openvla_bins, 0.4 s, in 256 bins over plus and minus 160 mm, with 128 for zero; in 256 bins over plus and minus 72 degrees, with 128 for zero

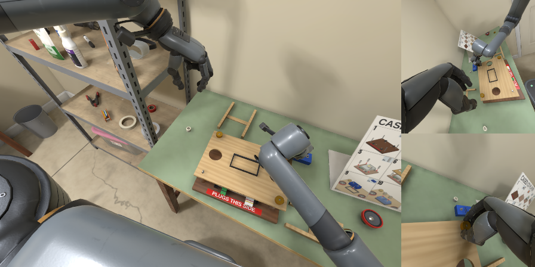R 312 81 646, 1 61 79, 87 -40 30, 15, tips 17 30 123, 25 64 124, 6 59 123, -14 43 56. L -26 -127 465, 0 60 80, -100 0 0, 32, tips 17 -22 123, 26 -71 125, 6 -71 125, -13 -40 66. Base. Camera 1494, 0 -60 -80

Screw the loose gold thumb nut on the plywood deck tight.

129 127 128 128 128 128 47 123 114 132 129 138 131 128 134 130 128 127 129 128 128 128 128 128 128 86 128 128 128 128 128 128 128 128 128 128 128 128 128 128 128
